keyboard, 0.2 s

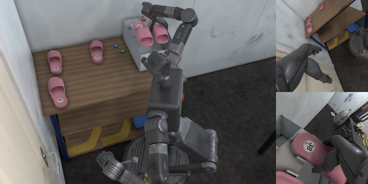R 212 1269 1632, 1 100 -1, 94 0 35, 83, tips 18 -6 124, 21 92 126, 5 94 126, -13 95 122, -28 98 106. L -70 1271 563, 1 100 -2, 39 -2 -92, 96, tips 15 11 123, 21 -105 125, 4 -104 125, -13 -105 121, -28 -103 103. Base. Camera 1487, 4 78 63, 100 -5 0

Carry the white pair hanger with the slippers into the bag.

R> f5 s1 x15 thumb -1 1 0 ring 1 1 0
